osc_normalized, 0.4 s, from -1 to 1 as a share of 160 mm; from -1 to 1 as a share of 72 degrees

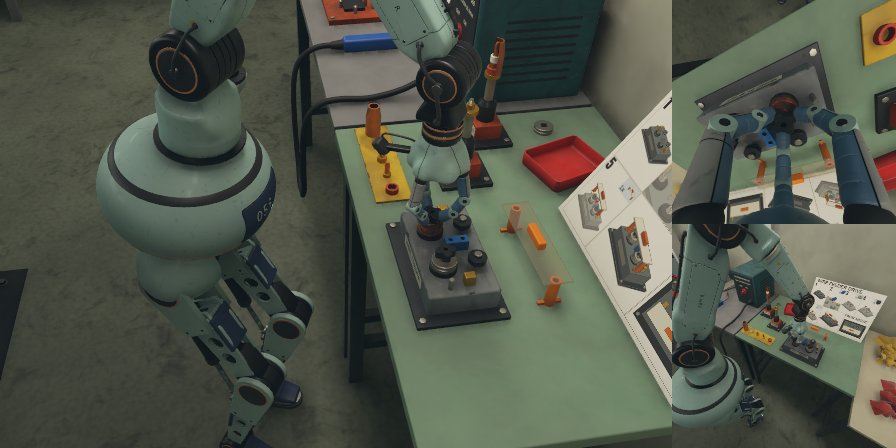R 400 -63 96, 0 -1 -100, 46 89 0, 22, tips 0 -20 146, 18 10 146, -15 7 145. Base. Camera 505 -887 828, -23 70 -68, 95 31 0

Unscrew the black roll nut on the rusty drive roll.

[-0.003, -0.002, 0.001, -0.003, 0.004, 0.689, 0.90, 0.000, 0.000, 0.000, 0.000, 0.000, 0.000, 0.000, 0.000, 0.000, 0.000, 0.000, 0.000]
